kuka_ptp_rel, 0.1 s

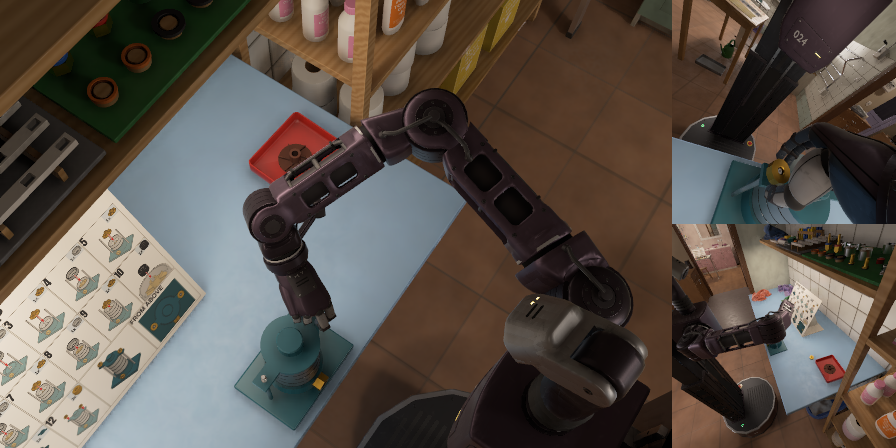R joints 100 21 -109 91 137 -78 -100, 395 -2 171, -1 0 -100, -93 38 1, 32, tips 13 17 105, 20 61 105, 5 62 106, -8 34 55, -18 33 49. Torso joints 681. Base. Camera 160 277 1305, 24 -33 -91, -81 -59 1

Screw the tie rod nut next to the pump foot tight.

PTP_REL {A1 -0.01, A2 -0.06, A3 0.06, A4 -0.02, A5 0.01, A6 -0.05, A7 -0.06}
GRIP(31.6)
